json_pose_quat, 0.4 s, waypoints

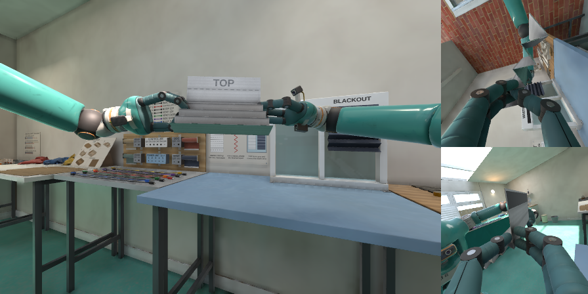R 593 -98 1077, -28 96 8, 94 29 -19, 3, tips 0 -13 145, 12 7 145, -12 8 145. L 572 81 1070, -8 -99 15, 33 -16 -93, 0, tips 0 1 142, 12 -2 144, -12 -2 145. Base. Head 0 0. Camera 186 0 983, 100 0 0, 0 -100 0
{"right": {"position": [0.593, -0.098, 1.077], "rotation": [0.628, -0.455, -0.503, -0.383], "gripper": 0.003, "thumb": [0.000, -0.013, 0.145], "index": [0.012, 0.007, 0.145], "middle": [-0.012, 0.008, 0.145]}, "left": {"position": [0.572, 0.081, 1.070], "rotation": [0.101, 0.137, 0.639, -0.750], "gripper": 0.000, "thumb": [0.000, 0.001, 0.142], "index": [0.012, -0.002, 0.144], "middle": [-0.012, -0.002, 0.145]}, "base": [0.000, 0.000, 0.000], "head": [-0.002, 0.001]}

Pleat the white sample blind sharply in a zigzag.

{"right": {"position": [0.587, -0.098, 1.075], "rotation": [0.591, -0.530, -0.467, -0.390], "gripper": 0.020, "thumb": [0.000, -0.019, 0.146], "index": [0.012, 0.018, 0.146], "middle": [-0.012, 0.018, 0.146]}, "left": {"position": [0.570, 0.081, 1.062], "rotation": [0.220, 0.277, 0.611, -0.708], "thumb": [0.000, -0.017, 0.132], "index": [0.012, 0.013, 0.136], "middle": [-0.012, 0.014, 0.136]}, "base": [0.000, 0.000, 0.001]}
